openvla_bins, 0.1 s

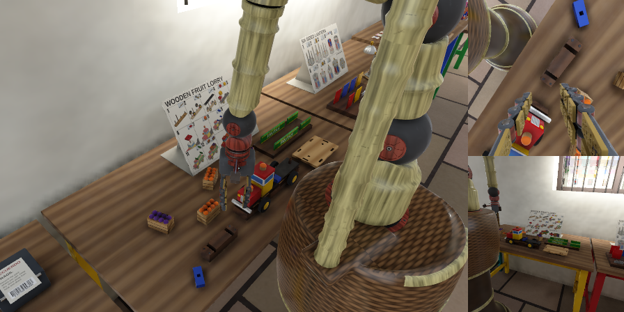R 2 131 988, -4 78 63, -100 -5 0, 46. Base. Camera 871, 4 -78 -62

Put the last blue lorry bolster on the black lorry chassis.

117 144 118 128 119 121 89 128 128 128
